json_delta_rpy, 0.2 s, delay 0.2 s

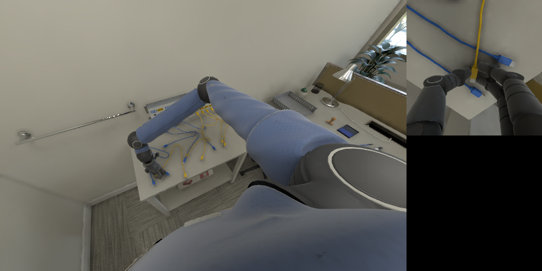R 603 74 22, 1 1 -100, -75 -66 -1, 10, tips 0 -17 176, 15 16 178, -15 14 178. Base. Head -27 51. Camera 125 -38 910, 56 -28 -78, -45 -89 0

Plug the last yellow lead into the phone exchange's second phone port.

{"arm": {"position": {"x": 0.8, "y": -0.2, "z": 7.5}, "grip": 0.00, "thumb": {"thumb_x": 0.0, "thumb_y": 6.8, "thumb_z": -3.4}, "index": {"index_x": 0.0, "index_y": -4.8, "index_z": -2.6}, "middle": {"middle_x": 0.0, "middle_y": -4.4, "middle_z": -2.6}}}
